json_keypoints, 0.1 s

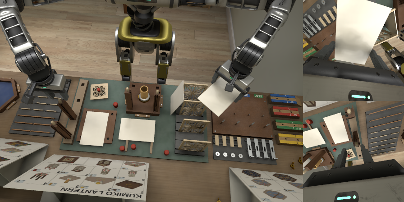R 490 -275 1066, 0 0 -100, -1 -100 0, 42. L 400 354 1058, 0 0 -100, -67 -74 0, 103. Base. Camera 822 78 1746, -45 -1 -89, -8 100 3
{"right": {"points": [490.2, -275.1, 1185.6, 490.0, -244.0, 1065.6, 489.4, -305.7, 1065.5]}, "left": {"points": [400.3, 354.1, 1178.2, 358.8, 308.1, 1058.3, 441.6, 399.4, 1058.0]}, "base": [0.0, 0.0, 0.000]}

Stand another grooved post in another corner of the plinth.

{"right": {"points": [492.5, -282.6, 1161.9, 492.4, -251.8, 1041.8, 491.9, -313.6, 1041.9]}, "left": {"points": [400.2, 354.2, 1178.3, 362.5, 312.4, 1058.5, 437.7, 395.3, 1058.2]}, "base": [-0.2, 0.0, 0.000]}
